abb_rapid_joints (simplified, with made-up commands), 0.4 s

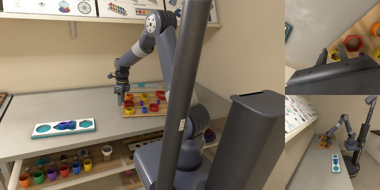R joints -15 38 87 0 54 -37, 505 123 70, 1 1 -100, 79 -61 0, 36. Torso joints 514. Base. Camera -360 388 558, 82 -37 -44, -38 -92 7
MoveAbsJ [-15.3,38.4,87.2,0.3,54.0,-37.2], v10, fine, tool0;
g_MoveTo 36.3;
Set_torso [513.9];
Set_base [0.0,0.0,0.0];

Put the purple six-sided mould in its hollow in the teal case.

MoveAbsJ [-0.6,40.0,84.6,0.0,55.3,-34.1], v400, fine, tool0;
Set_base [0.0,-0.1,0.0];
